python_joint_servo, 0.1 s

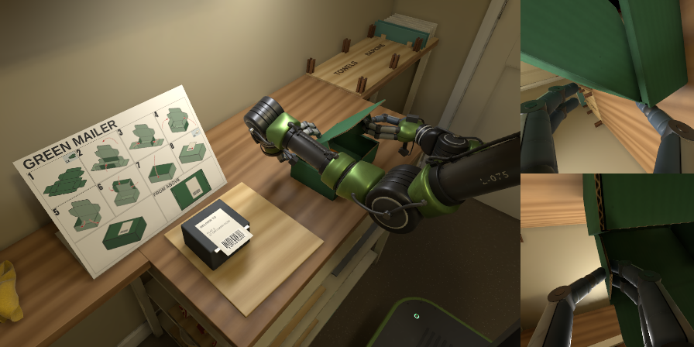R joints -27 -21 111 -83 -51 -8, 531 -121 129, 96 27 -11, -27 96 1, 0, tips 0 -9 144, 12 6 146, -12 7 146. L joints 0 29 72 24 -93 -109, 628 57 99, -16 -86 -48, 38 40 -84, 81, tips 0 50 145, 12 -48 147, -12 -48 146. Torso joints 662. Base. Camera 191 731 720, 49 -54 -68, -74 -67 1
right.servo_j([-0.463, -0.370, 1.945, -1.455, -0.894, -0.140])
right.gripper.move(0.000)
right.move_thumb(0.000, -0.009, 0.144)
right.move_index(0.012, 0.006, 0.146)
right.move_middle(-0.012, 0.007, 0.146)
left.servo_j([0.000, 0.499, 1.250, 0.416, -1.615, -1.906])
left.gripper.move(0.081)
left.move_thumb(0.000, 0.050, 0.145)
left.move_index(0.012, -0.048, 0.147)
left.move_middle(-0.012, -0.048, 0.146)
torso.move(0.662)
base.move(0.000, 0.000, 0.000)

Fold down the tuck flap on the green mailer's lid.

right.servo_j([-0.461, -0.374, 1.947, -1.455, -0.883, -0.140])
right.move_thumb(0.000, -0.011, 0.144)
right.move_index(0.012, 0.008, 0.146)
right.move_middle(-0.012, 0.009, 0.146)
left.servo_j([0.007, 0.481, 1.277, 0.415, -1.621, -1.895])
left.gripper.move(0.082)
left.move_thumb(0.000, 0.051, 0.145)
left.move_index(0.012, -0.049, 0.147)
left.move_middle(-0.012, -0.049, 0.146)
